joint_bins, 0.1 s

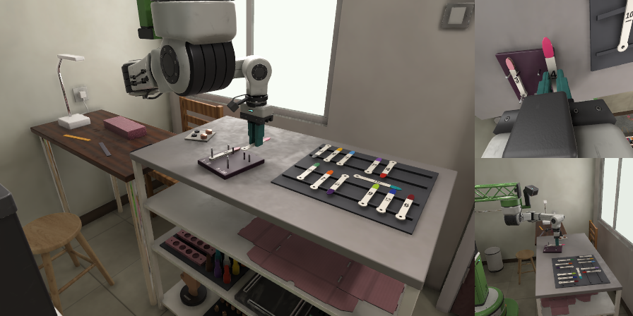R joints -77 77 93 120 -77 -94 -36, 668 99 941, 0 0 -100, -11 -99 0, 15. Torso joints 438. Base. Camera -81 -412 1321, 71 56 -44, 61 -79 -1

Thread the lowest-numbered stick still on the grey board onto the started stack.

117 130 129 125 126 131 145 26 128 128 128 128
